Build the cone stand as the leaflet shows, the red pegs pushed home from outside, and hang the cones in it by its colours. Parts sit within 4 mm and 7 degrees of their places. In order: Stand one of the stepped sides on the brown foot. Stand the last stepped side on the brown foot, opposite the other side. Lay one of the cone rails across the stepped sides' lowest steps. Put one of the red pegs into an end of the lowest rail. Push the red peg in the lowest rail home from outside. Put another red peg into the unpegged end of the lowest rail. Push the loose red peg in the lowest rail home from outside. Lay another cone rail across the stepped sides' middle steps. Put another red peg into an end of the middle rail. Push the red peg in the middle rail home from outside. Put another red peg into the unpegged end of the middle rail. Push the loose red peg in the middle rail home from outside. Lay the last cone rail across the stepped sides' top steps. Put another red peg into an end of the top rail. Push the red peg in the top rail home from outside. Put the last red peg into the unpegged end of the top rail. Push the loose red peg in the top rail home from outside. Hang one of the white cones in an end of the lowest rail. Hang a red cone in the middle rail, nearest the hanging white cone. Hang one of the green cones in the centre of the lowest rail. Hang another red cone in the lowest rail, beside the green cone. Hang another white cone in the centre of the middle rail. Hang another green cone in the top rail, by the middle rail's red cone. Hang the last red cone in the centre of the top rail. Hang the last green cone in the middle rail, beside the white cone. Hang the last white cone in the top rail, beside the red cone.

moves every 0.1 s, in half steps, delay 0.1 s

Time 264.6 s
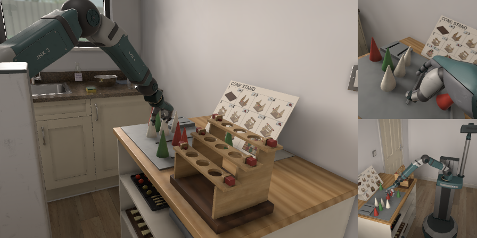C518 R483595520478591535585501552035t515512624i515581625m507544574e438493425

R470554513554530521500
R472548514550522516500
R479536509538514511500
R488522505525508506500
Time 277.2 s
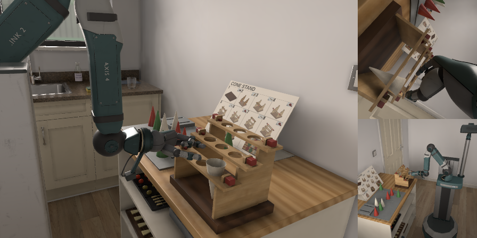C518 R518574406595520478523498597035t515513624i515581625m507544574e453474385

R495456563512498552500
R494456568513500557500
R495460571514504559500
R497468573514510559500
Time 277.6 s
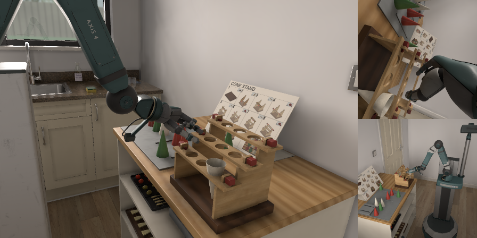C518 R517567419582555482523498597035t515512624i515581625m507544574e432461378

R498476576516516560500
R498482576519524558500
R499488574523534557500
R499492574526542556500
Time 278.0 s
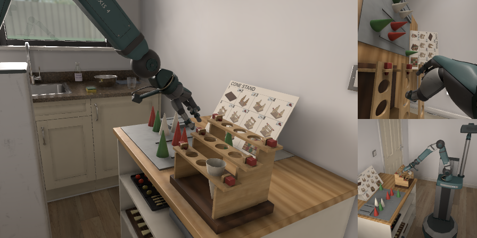C518 R516563432554582482535498594035t515512624i515581625m507544574e426459378

R499496572530552553500
R498500569536560548500
R499502565541564543500
R497506563545566536500
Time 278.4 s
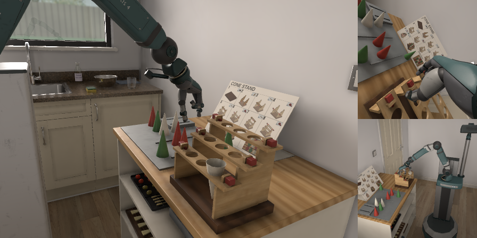C518 R514562449508599494571499570035t515512624i515581625m507544574e432462384

R496520561548564530500
R494534558552562525500
R491552555551554519500
R492566551550544514500
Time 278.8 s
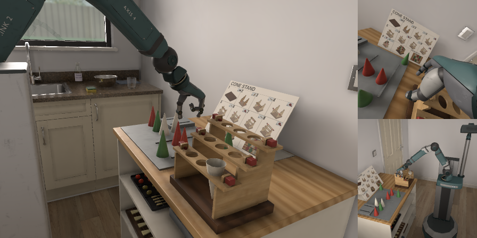C518 R513567463492595529595499531035t515512624i515581625m507544574e436466390

R490582549547536509500
R493594546546528507500
R492602541542522504500
R493604539539516501500
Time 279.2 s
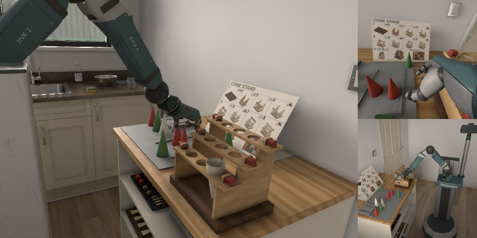C518 R511585474496580560600500506035t515512624i515581625m507544574e443474399

R493600537537514499500
R493592535535510500500
R496570526527508500500
R498546516517504498500
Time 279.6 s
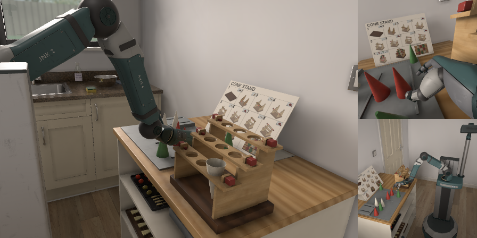C518 R510604483502562579600501498035t515512624i515581625m507544574e453492412

R499520506509502498500
hold
hold
R501508515500498500500
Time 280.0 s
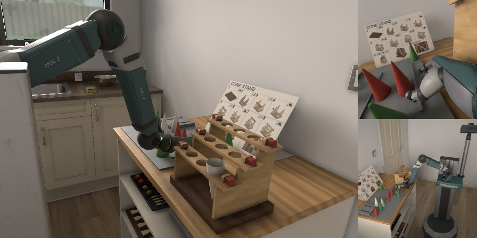C518 R510608484503557582600500496035t515512624i515581625m507544574e455500416

R502518527500496500500
R500524533
R500524533500496500500
R501522531500496500500
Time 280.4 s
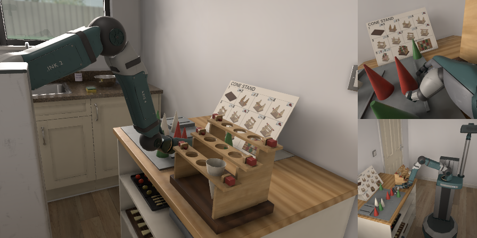C518 R510612490501557582600500498035t515512624i515581625m507544574e456503418

R500518527
R500510516500498500500
hold
hold
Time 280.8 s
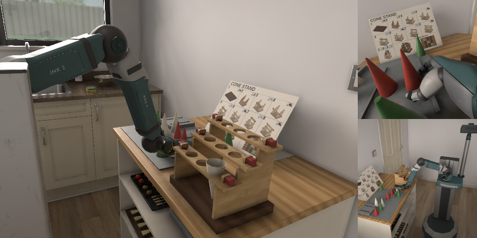C518 R510615495500557582600500500035t515512624i515581625m507544574e456508421

Rt500505500i500495500
hold
Rt500505500i500495500
Rt500501500i500499500
Ri500498500m500500499
R500498500m500500498
R500492500t500502500
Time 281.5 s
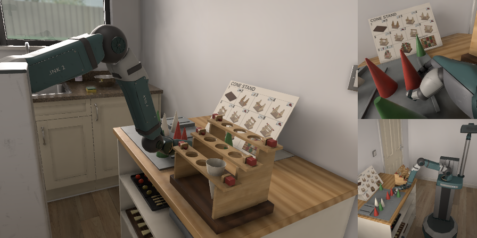C518 R510615495500557582600500500030t515515625i515578625m507544574e456508421

R500478500t500503500i500498500m500500498
R500462500
R500434500
R498412500i500497500
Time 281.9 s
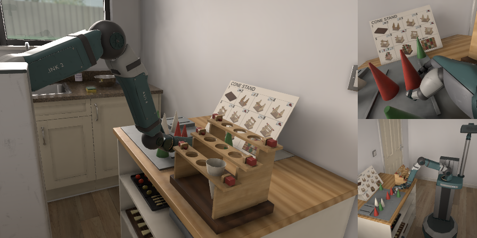C518 R510610495500557582600500500030t515516625i515578626m507544572e455505420

R500398500
R500402500
R500422500
R498446501
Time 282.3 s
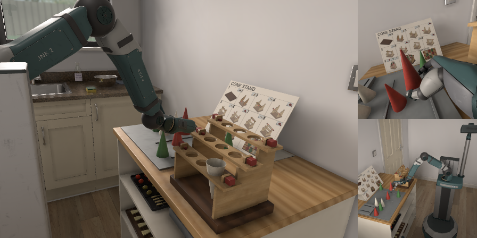C518 R510591494500557582600500500030t515516625i515577626m507544571e449490414

R498472501
hold
hold
hold
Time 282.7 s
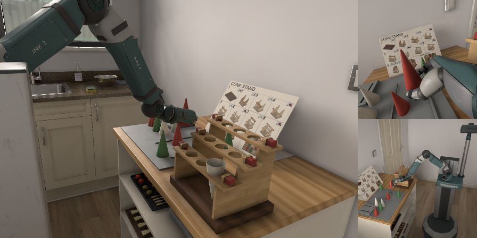C518 R510584494500557582600500500030t515516625i515577626m507544571e447485411

hold
R504492493492498500500
R511480482482496500500
R520462468469492499500
R527448455457488498500
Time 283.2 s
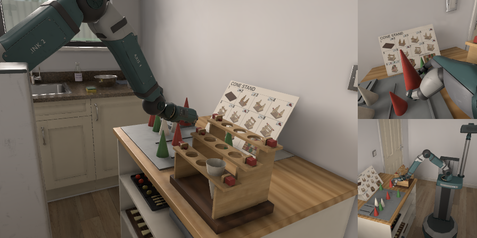C518 R511582493499562578600500502030t515516625i515577626m507544571e446483409

R531440448450480496500
R532438444446474495500
R532438444445466491500
R532440446446458487500
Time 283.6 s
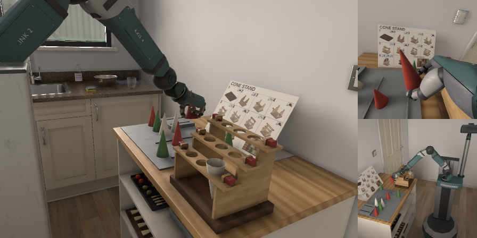C518 R517571481493585552599499515030t515516625i515577626m507544571e442474400

R532440446447450483500
R530442445447444479500
R528442443451440472500
R524446442455436466500
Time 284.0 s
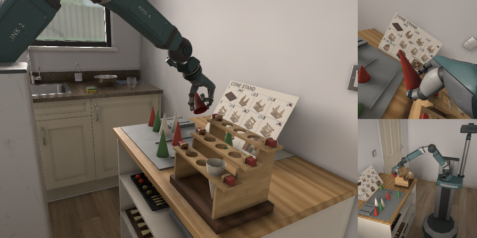C518 R523559469494599513588499548030t515516625i515577626m507544571e441470394

R523450440458436461500
R523456438461438458500
R524462434466446453500
R523472431471452450500
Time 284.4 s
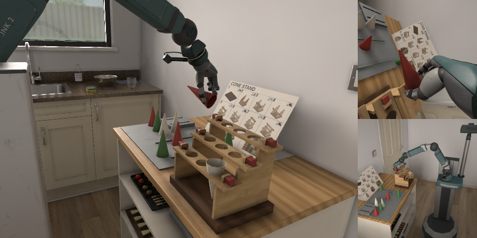C518 R529550457518598488561499579030t515516625i515577626m507544571e438466388

R523480429474460446500
R526488428477468443500
R528496427481478442500
R528500427483484442500
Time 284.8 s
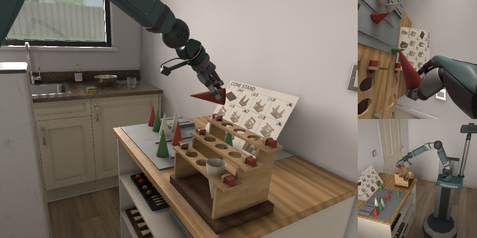C518 R536543441562576481530499595030t515516625i515577626m507544571e431461380

R528504427484490440500
R530506427486496441500
R532506427486500441500
R534504428486504439500
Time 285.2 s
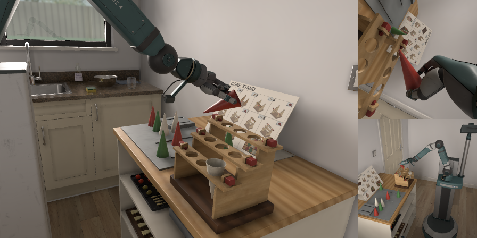C518 R543542426589541480522500598030t515516625i515577626m507544571e431460377

R536504428486508439500
R535506430486512441500
R531516442485512451500
R523528454489510462500
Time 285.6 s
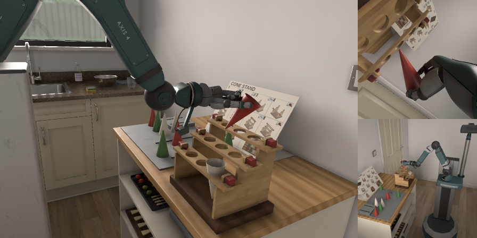C518 R550541411596498473527500596030t515516625i515577626m507544571e444466379

R513548472493506478500
R500566490
R487568501
R480560505500498498500
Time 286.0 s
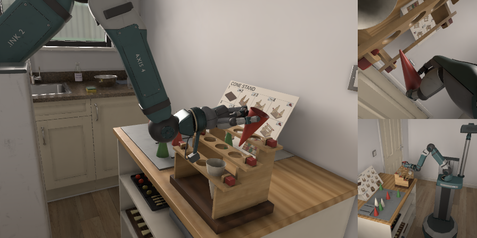C518 R552550405593480469532500595030t515516625i515577626m507544571e457477381

R478548505
R483538504500498500500
R491522504
R495508503
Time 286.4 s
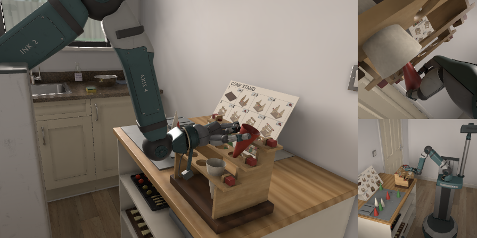C518 R549560406593479470530500595030t515516625i515577626m507544571e463484385

R496498501501500502500
R491492502501498506500
R487490503502498509500
R485488504502498507500
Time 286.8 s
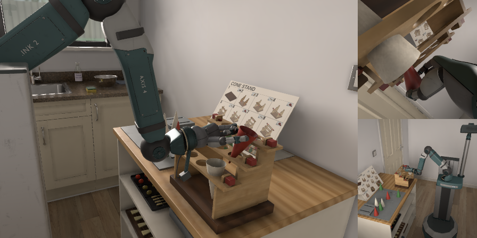C518 R547562406594481471530500596030t515516625i515577626m507544571e463483385

R486490505502498507500
R487490503502498509500
R487490503504498509500
R487490503504498509500
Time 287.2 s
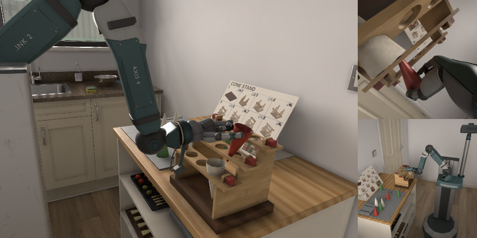C518 R544560407595487472528500596030t515516625i515577626m507544571e458478384

R489492503503498511500
R489492503503498515500
R489492503504498515500
R489492503504498515500
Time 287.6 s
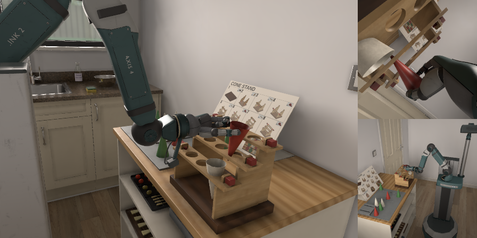C518 R542558408596494473527500596030t515516625i515577626m507544571e453474382

R489494503504498515500
R489496503504500515500
R489496502504500515500
R491496502503500513500
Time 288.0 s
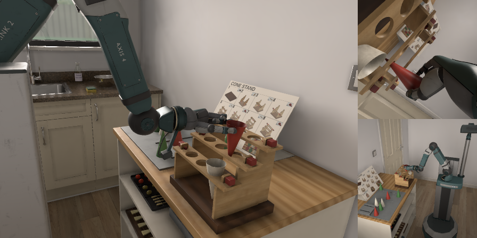C518 R539557409596508474526500597029t515516625i515577626m507544571e447469381

hold
R498498501
hold
hold
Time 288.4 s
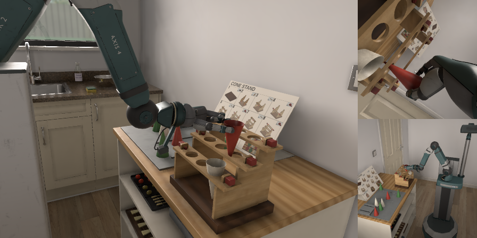C518 R538557409596514474526500597029t515516625i515577626m507544571e444467379

R502512499
R506528499501500496500
R513546499502502492500
R515558497500502490500
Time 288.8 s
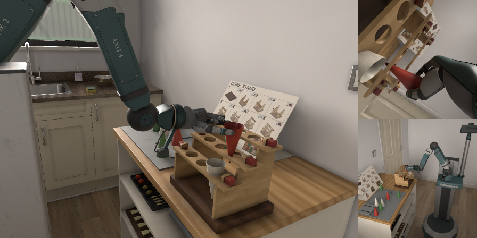C518 R538560409596513474526499597029t515516625i515577626m507544571e447469381

R513554497
R507542498499500496500
R502530499501500496500
R500522500500500498500t499502500i500499500
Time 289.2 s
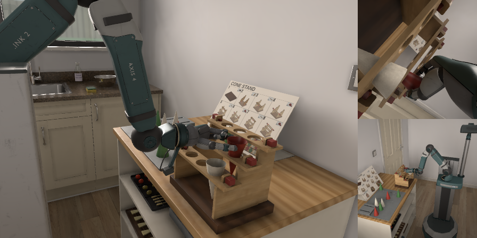C518 R541569409596508473527498596029t515516625i515577626m507544571e458478384

Rt500501500
R500502500t500499500i500501500
Rt501497500i500504500
Rt500496500
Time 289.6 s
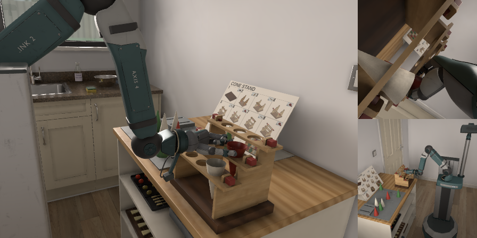C518 R541573408596507473527497596029t515516625i515577626m507544571e460481385

Rt500498500i500503500
R498500501m500500501
R489494502m500500502
R480488505500498500500
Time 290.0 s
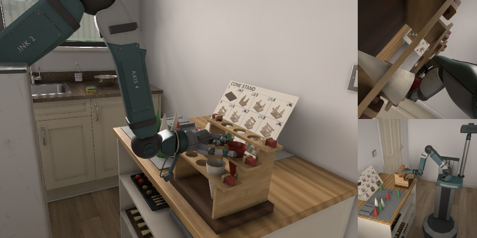C518 R541573409596507474527498596034t515513625i515581626m507544572e460481385

R469480509500496500500m500500502
R460474511500494500500i500499500
R463478508t500501500
R474484506500496500500
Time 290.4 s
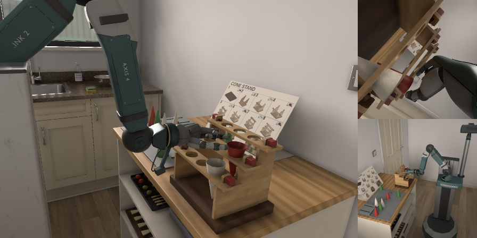C518 R534568410597507476524498597034t515513625i515581626m507543574e456477385

R486492505
hold
hold
hold
R495498503502500507500t500499500i500501500
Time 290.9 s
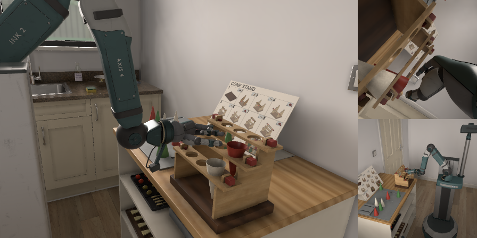C518 R532567411597507478523498597033t515513625i515580626m507544574e453474385

R487496509504498515500
R475492519507496531500
R465490526510498546500
R457490533512500554500
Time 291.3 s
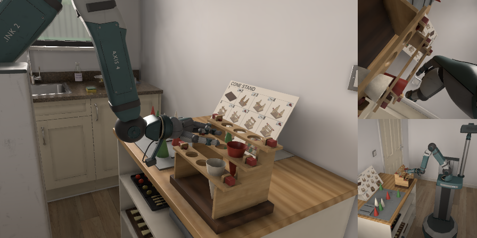C518 R529567413596519479522497598034t515513625i515581626m507544574e447470383

R454490536513502557500
R457490535513506557500
R461490534512508552500
R471494526509508539500
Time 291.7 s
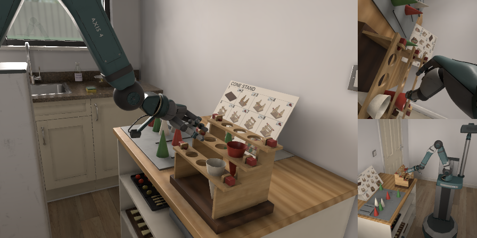C518 R520566420581556481524497597034t515513625i515581626m507544574e430460378

R481496518506506524500
R491500510503504513500
hold
hold
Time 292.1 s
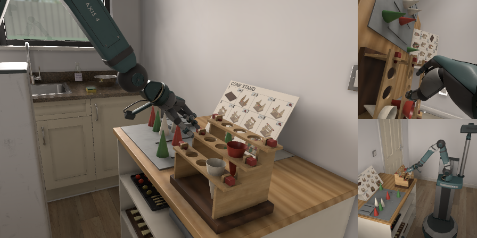C518 R515566424566572481529498596034t515513625i515581626m507544574e425458376

hold
B504500500
B516500501
B529500502
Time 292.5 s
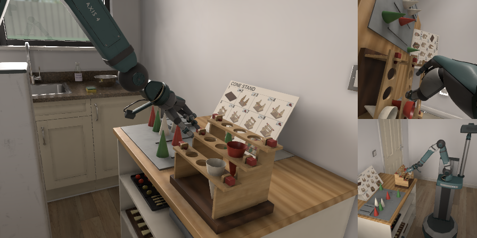C518 R515566424566573481529498596034t515513625i515581626m507544574e425458377

B535500504
B529500504
B515500503
hold
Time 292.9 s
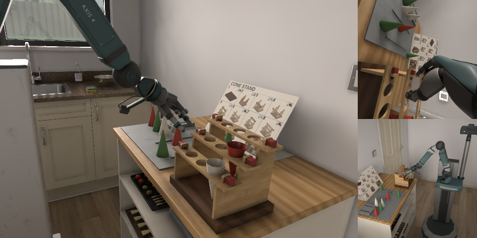C518 R508566436566572481529499596035t515513625i515581626m507544574e419458388

hold
hold
hold
hold
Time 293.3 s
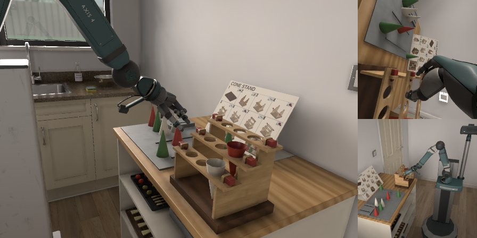C518 R507566436566573481529498596035t515513625i515581626m507544574e419458388

hold
hold
hold
R499504506502502507500
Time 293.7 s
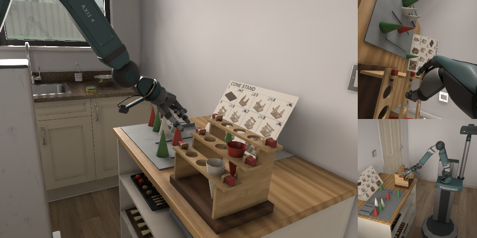C518 R508566436566572481529498596035t515513625i515581626m507544574e419458388

R497512512504506515500
R492522523509514529500
R490530535517524539500
R488538542524534547500
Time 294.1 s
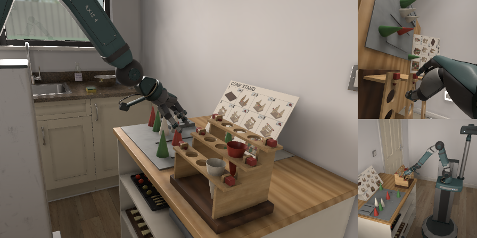C518 R506569439557580481534499594035t515513625i515581626m507544574e420459390

R487542544527544550500
R487544544531552549500
R486544542535558543500
R484544539540562539500
